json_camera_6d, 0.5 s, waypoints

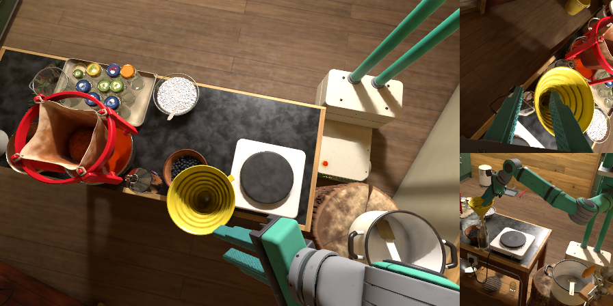R -6 165 414, -59 9 80, -37 -91 -17, 40. Camera 1660, 0 -20 -98
{"arm": {"position": [-0.006, 0.165, 0.414], "rotation": [-0.718, 0.394, -0.573, -0.369, -0.914, -0.167], "gripper": 0.040}}

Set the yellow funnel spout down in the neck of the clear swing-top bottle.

{"arm": {"position": [0.008, 0.163, 0.378], "rotation": [-0.723, 0.393, -0.567, -0.370, -0.915, -0.163], "gripper": 0.040}}
